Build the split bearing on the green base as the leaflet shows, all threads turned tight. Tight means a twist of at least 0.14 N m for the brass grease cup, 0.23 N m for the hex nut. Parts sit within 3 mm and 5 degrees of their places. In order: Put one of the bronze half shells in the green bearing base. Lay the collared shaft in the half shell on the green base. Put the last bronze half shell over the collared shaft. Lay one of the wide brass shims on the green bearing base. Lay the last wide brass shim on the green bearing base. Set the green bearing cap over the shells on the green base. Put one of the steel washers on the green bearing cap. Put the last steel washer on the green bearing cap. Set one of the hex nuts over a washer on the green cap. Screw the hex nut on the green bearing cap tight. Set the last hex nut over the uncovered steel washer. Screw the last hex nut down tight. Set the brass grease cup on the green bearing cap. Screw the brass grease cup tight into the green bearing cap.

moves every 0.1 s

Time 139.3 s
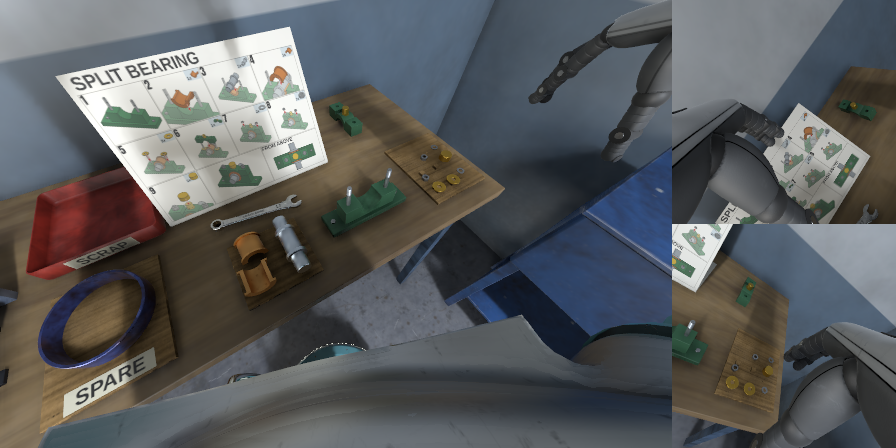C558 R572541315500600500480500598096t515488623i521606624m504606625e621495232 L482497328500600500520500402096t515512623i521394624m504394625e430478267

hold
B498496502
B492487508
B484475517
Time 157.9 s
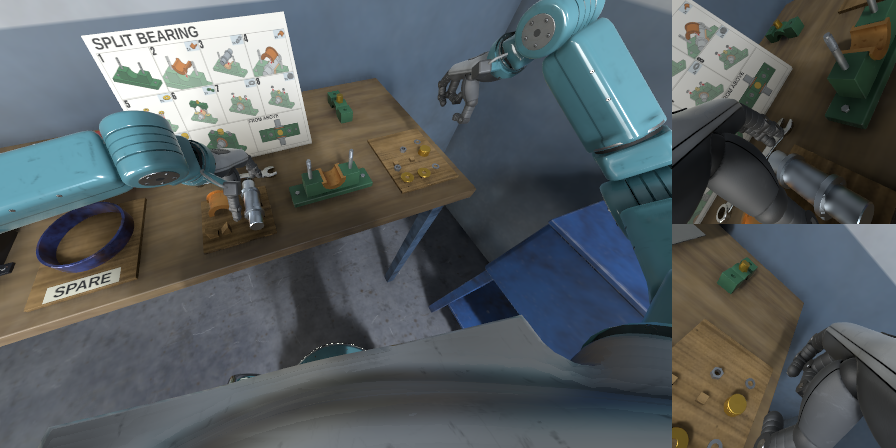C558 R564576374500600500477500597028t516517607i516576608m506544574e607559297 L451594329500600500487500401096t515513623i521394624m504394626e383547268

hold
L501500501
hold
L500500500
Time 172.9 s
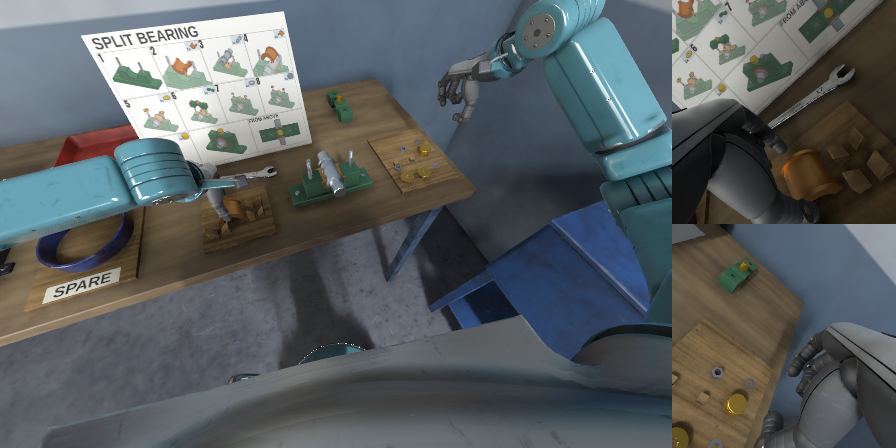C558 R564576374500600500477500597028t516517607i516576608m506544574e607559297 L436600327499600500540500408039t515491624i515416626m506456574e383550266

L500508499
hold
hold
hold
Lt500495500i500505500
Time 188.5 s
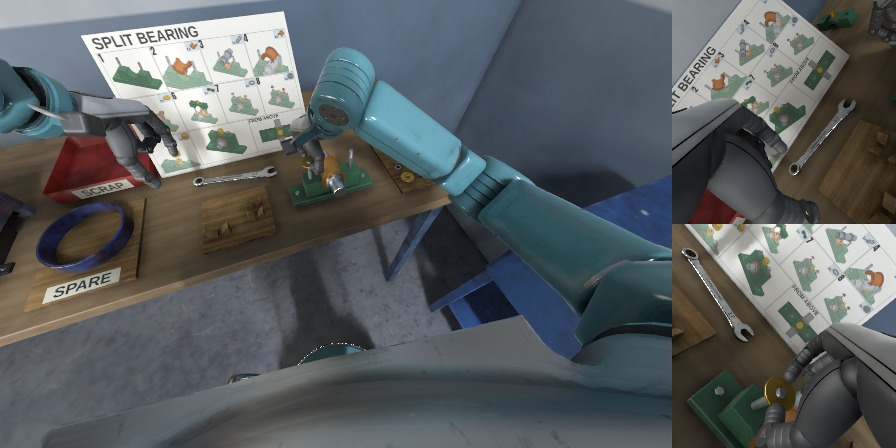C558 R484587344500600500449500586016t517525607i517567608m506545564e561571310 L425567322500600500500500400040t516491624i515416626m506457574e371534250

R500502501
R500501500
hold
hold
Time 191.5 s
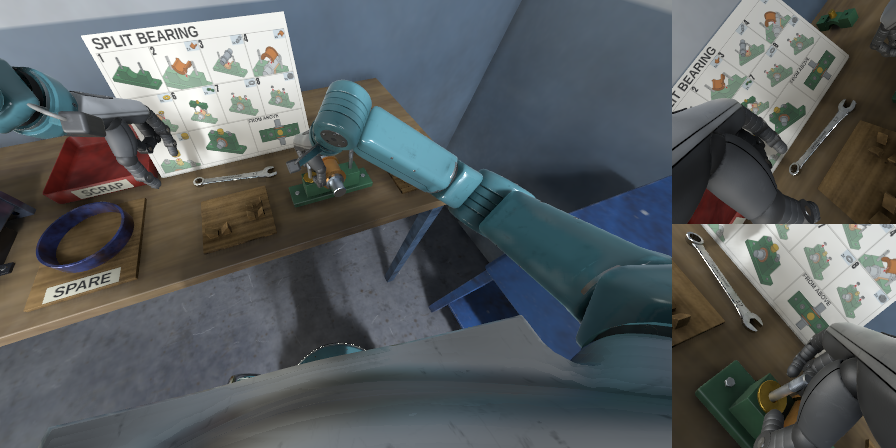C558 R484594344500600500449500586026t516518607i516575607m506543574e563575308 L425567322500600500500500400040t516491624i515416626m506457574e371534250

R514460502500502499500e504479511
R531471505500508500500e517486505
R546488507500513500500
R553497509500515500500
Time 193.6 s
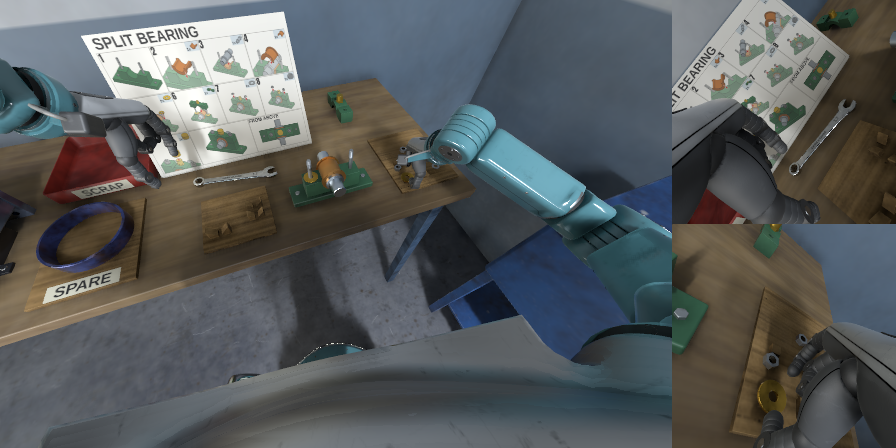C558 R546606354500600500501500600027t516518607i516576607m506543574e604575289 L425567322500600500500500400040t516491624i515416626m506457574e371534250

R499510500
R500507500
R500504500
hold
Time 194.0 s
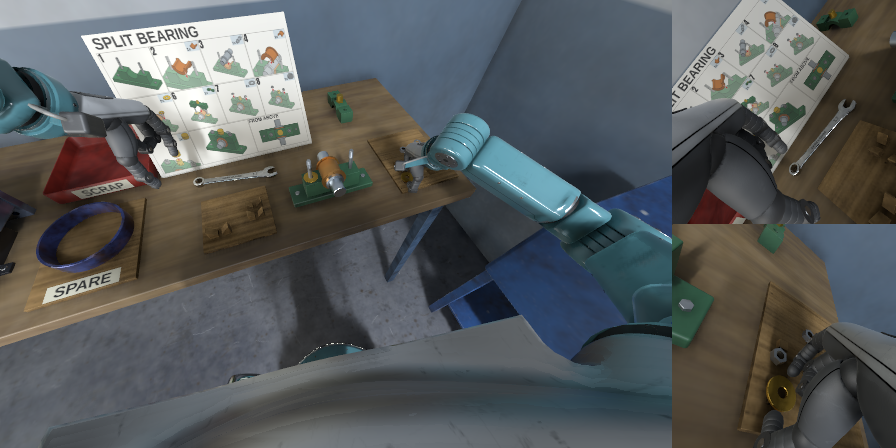C558 R546609354500600500501500600027t516518607i516576607m506543574e604576288 L425567322500600500500500400040t516491624i515416626m506457574e371534250

hold
Rt500503500i500497500
Rt500505500i500495500
hold
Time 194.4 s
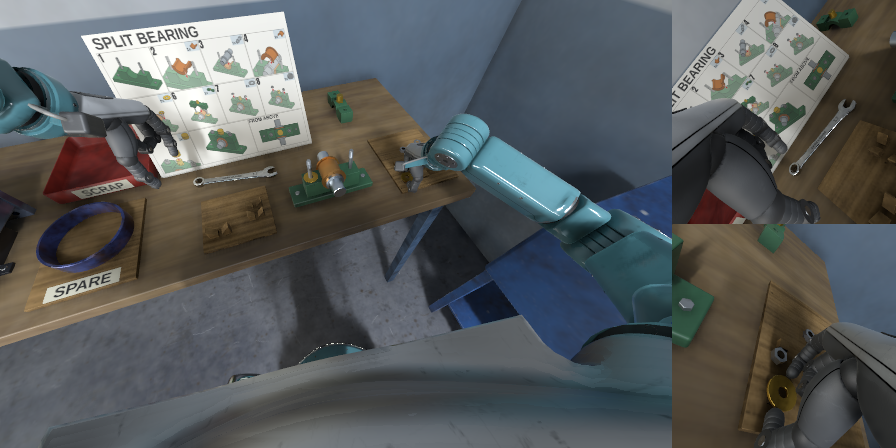C558 R546610354500600500501500600022t516521607i517572607m506543574e604576288 L425567322500600500500500400040t516491624i515416626m506457574e371534250

Ri501495500
Ri501495500
hold
Rt500498500i500499500
Rt500501499i500498499m500500499
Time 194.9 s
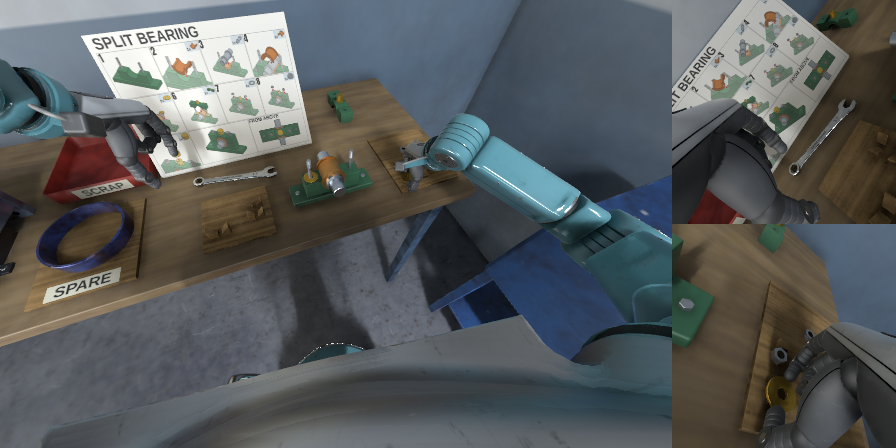C558 R546610354500600500501500600019t516522607i517568608m506543574e604576288 L425567322500600500500500400040t516491624i515416626m506457574e371534250

Rt500503499i500496499m500500497
Rt501504499i501495499
Rm500500497
Rm500500497
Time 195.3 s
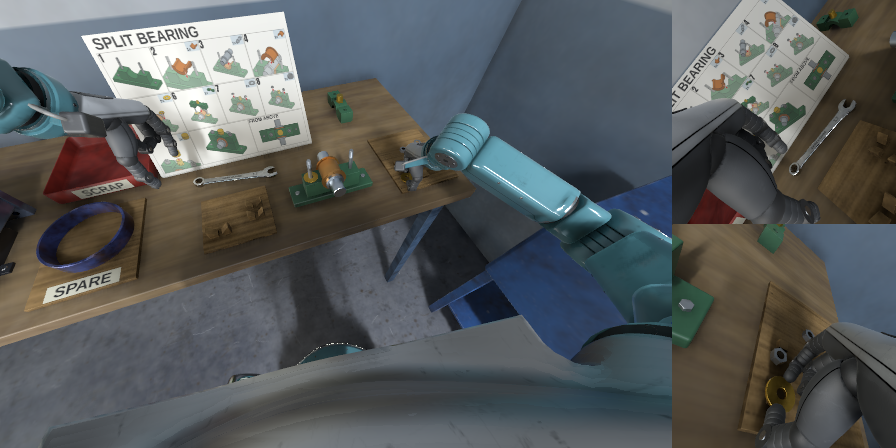C558 R546609354500600500501500600016t517524606i518567607m506543571e604576288 L425567322500600500500500400040t516491624i515416626m506457574e371534250

Rm500500497
Rt499502499m500500497
hold
R500500500m500501498
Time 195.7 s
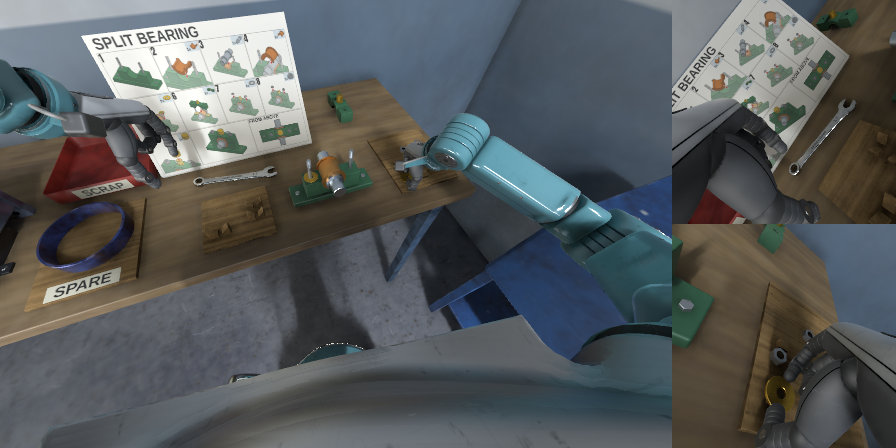C558 R546609354500600500501500600016t517524607i518567608m506544567e604576288 L425567322500600500500500400040t516491624i515416626m506457574e371534250

R500496500
R499491500
R496482500
R490475500501498500500t500503499i501495498m500500498
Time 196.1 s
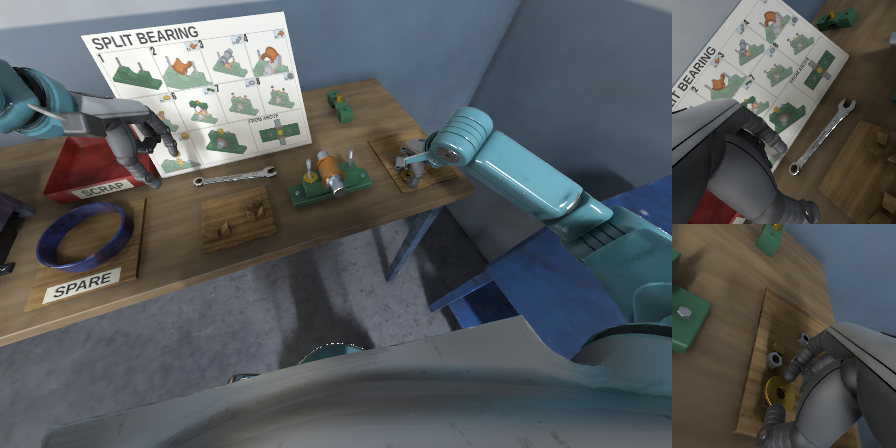C558 R545605354500600500501500600017t517524607i518567608m506544566e604575289 L425567322500600500500500400040t516491624i515416626m506457574e371534250

R479469500500492500500
R470465500500487500500
R465465499500484500500i500495498m500500498
R462467499500483500500
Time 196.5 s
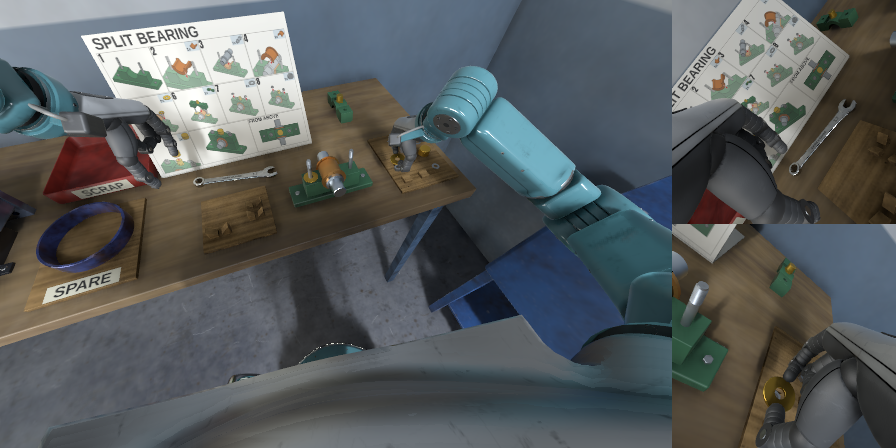C558 R534591354500600500485500599016t517524607i518567608m506544564e597572297 L425567322500600500500500400040t516491624i515416626m506457574e371534250

R459472499500483500500
R456478499500482500500
R458488499500481500500
R463496499500482500500e479495512
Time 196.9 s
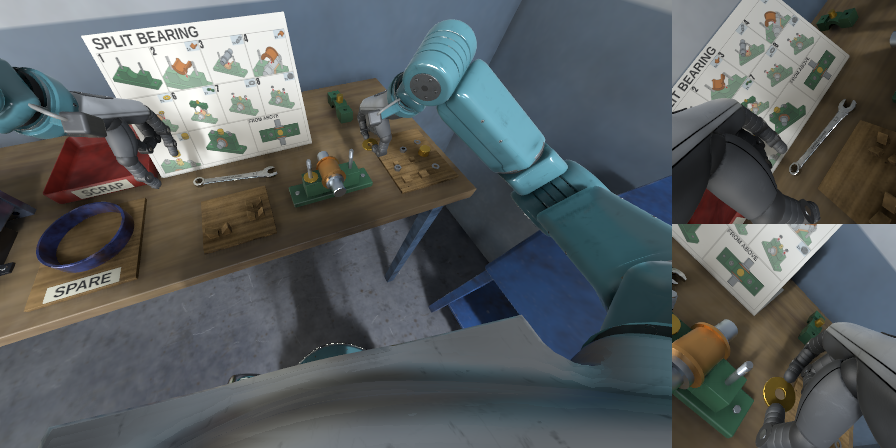C558 R516582353501600500459500591016t517524607i517567608m506544563e585569306 L425567322500600500500500400040t516491624i515416626m506457574e371534250

R473504500500489500500e486498506
R484508500500496501500
R493507500
hold
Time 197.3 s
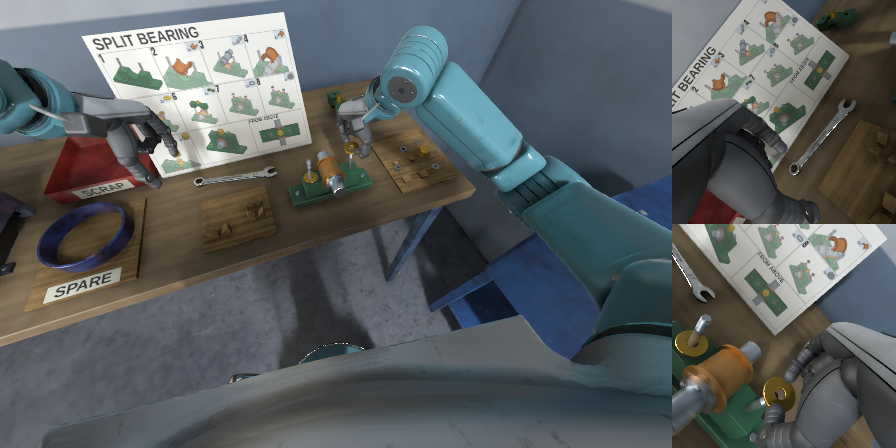C558 R508584353500600500450500587016t517524607i517567608m506544563e580569308 L425567322500600500500500400040t516491624i515416626m506457574e371534250

hold
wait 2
R500500499
R500501498
R500502499
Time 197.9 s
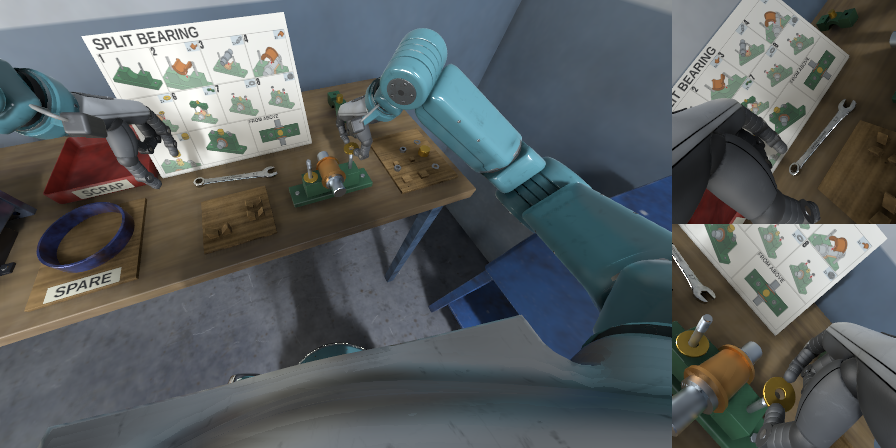C558 R508585353500600500450500587016t517524607i517567608m506544563e580570307 L425567322500600500500500400040t516491624i515416626m506457574e371534250

R500503500
R500503500
R500503500
R500503500
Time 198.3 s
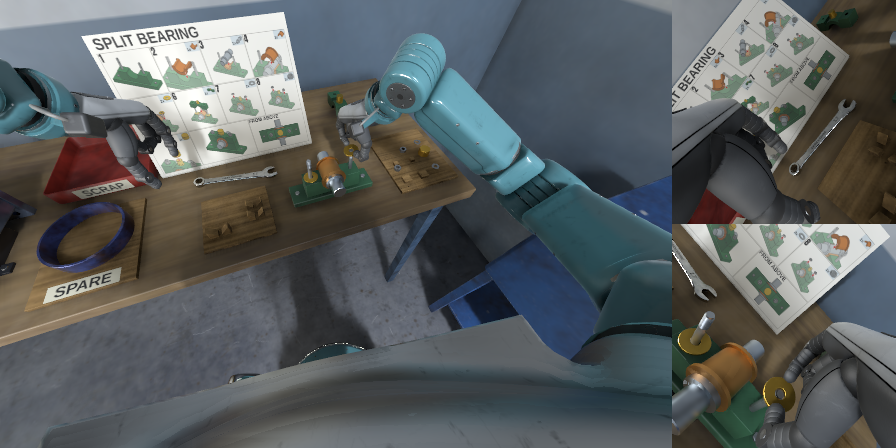C558 R507586353500600500450500587016t517524607i517567608m506544563e580570307 L425567322500600500500500400040t516491624i515416626m506457574e371534250

R500503500
R500503500
R500503500
Rt499503498
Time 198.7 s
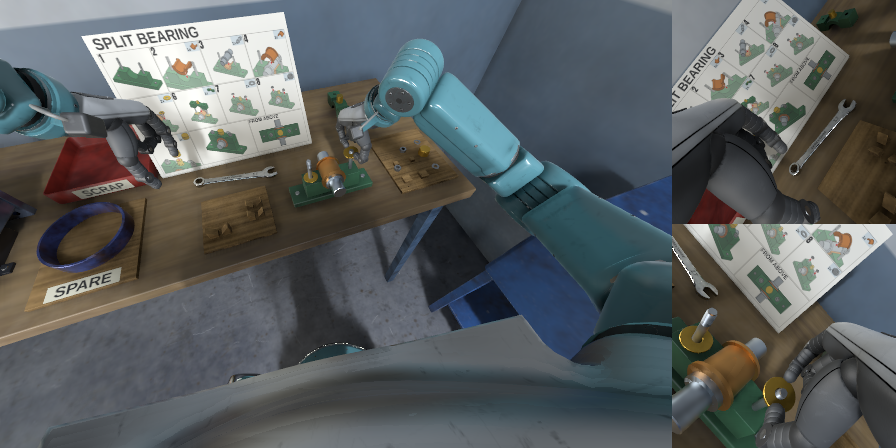C558 R507587353500600500450500587016t517524607i517567608m506544563e581571307 L425567322500600500500500400040t516491624i515416626m506457574e371534250

hold
hold
R500506500
R500513500
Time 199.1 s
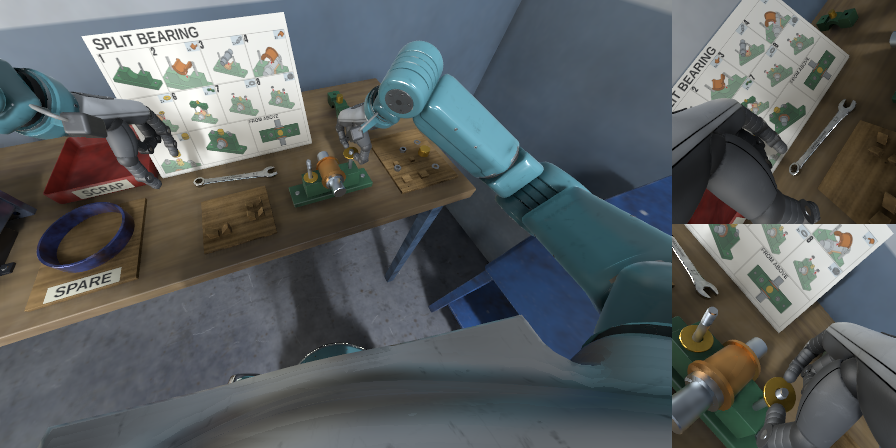C558 R507588353500600500450500587016t516524607i517567608m506544563e581572306 L425567322500600500500500400040t516491624i515416626m506457574e371534250

R501517500
R501516500
R500515500
R500515500
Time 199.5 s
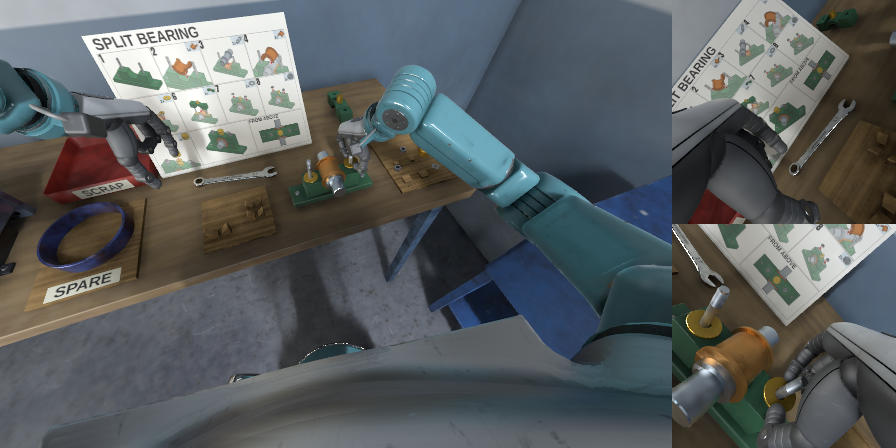C558 R508595353500600500450500587016t516524607i517567608m506544563e582575304 L425567322500600500500500400040t516491624i515416626m506457574e371534250

R500512500
R500508500t500502499i501496499
Rt500501500i500499500
Rt500499500i500501500
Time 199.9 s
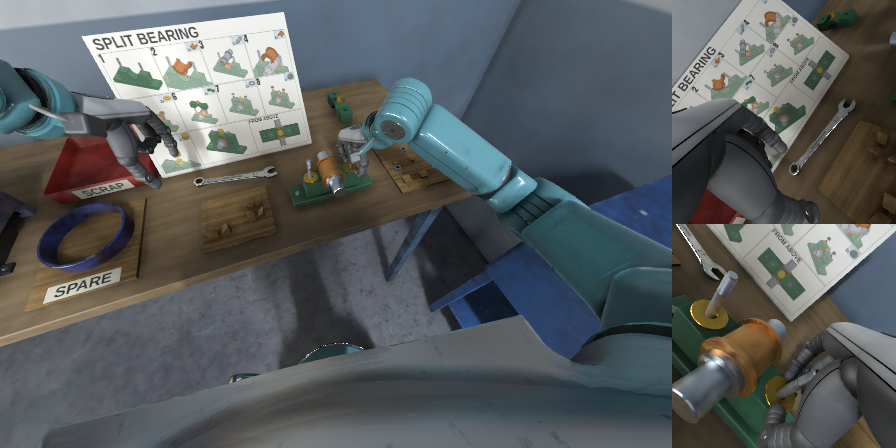C558 R508598353500600500450500587016t516524607i517567608m506544563e582576303 L425567322500600500500500400040t516491624i515416626m506457574e371534250

Rt500498500
Rt500497500i500502500
Rt500497500i500503500
Rt499494500i499507500m500500502
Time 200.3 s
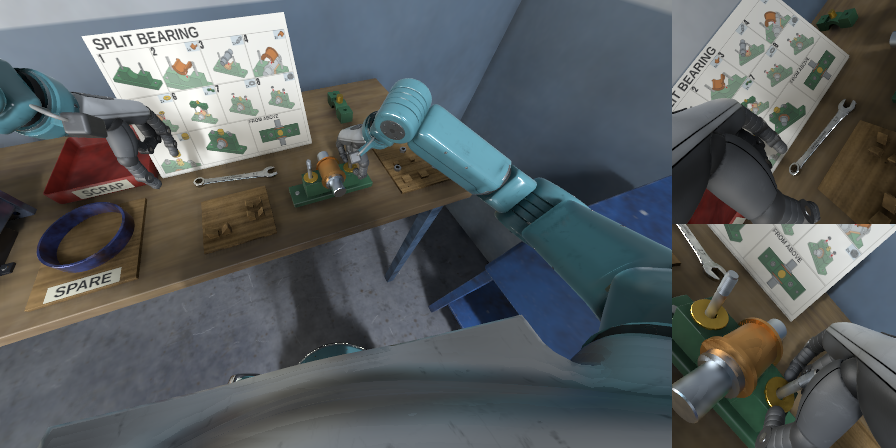C558 R508599353500600500450500587020t516522607i517569608m506544563e582576303 L425567322500600500500500400040t516491624i515416626m506457574e371534250

Rt499494500i498508500m500497505
Ri499507500m500499509
Rt501499500i500502500
Rt501502500i500499500m500500506
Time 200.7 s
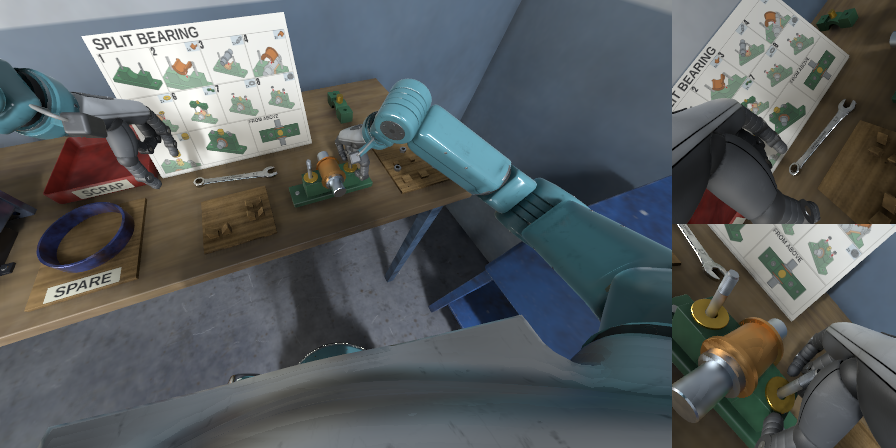C558 R508599353500600500450500587029t516516607i516577608m506543571e582576303 L425567322500600500500500400040t516491624i515416626m506457574e371534250

Rm500501507
Rm500501503
Rm500501500
hold
R500498500
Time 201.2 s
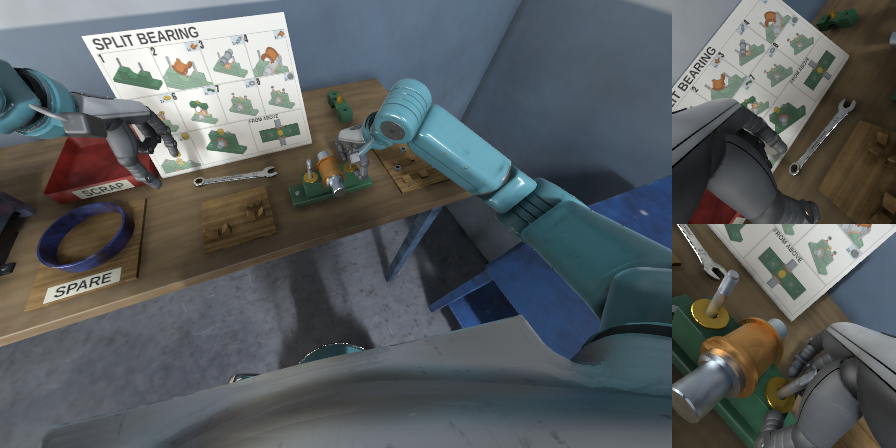C558 R508599353500600500450500587026t516519607i516575608m506544575e582576303 L425567322500600500500500400040t516491624i515416626m506457574e371534250

R500489500
R501477500
R505465502
R512460505500498499500
